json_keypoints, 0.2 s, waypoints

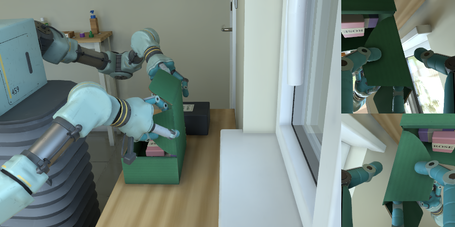R 516 -107 951, 46 70 -54, -76 63 16, 55, tips 0 -35 146, 31 19 147, -31 17 147. L 513 116 953, 48 -69 -54, 75 64 -16, 56, tips 0 36 147, 31 -20 147, -31 -17 146. Base. Camera 664 -863 1319, -16 90 -40, 99 14 -7
{"right": {"points": [460.5, -191.2, 1016.5, 544.7, -130.7, 945.3, 487.6, -83.5, 957.5], "thumb": [0.0, -35.0, 146.2], "index": [30.9, 19.1, 147.0], "middle": [-30.9, 16.9, 147.1]}, "left": {"points": [456.2, 198.9, 1018.1, 541.7, 140.0, 947.0, 484.7, 91.3, 959.4], "thumb": [0.0, 35.6, 146.8], "index": [31.0, -19.6, 147.1], "middle": [-31.3, -17.3, 146.5]}, "base": [0.0, 0.0, 0.000]}

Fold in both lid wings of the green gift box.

{"right": {"points": [470.1, -205.5, 1029.3, 552.7, -138.6, 962.4, 487.7, -103.1, 958.7], "thumb": [0.0, -35.2, 146.3], "index": [29.3, 20.9, 146.5], "middle": [-29.3, 15.6, 146.6]}, "left": {"points": [465.6, 213.9, 1031.1, 549.0, 148.2, 963.9, 484.6, 111.6, 960.7], "thumb": [0.0, 35.9, 147.1], "index": [29.7, -20.4, 146.1], "middle": [-29.8, -15.9, 145.8]}, "base": [-0.1, 0.3, 0.000]}
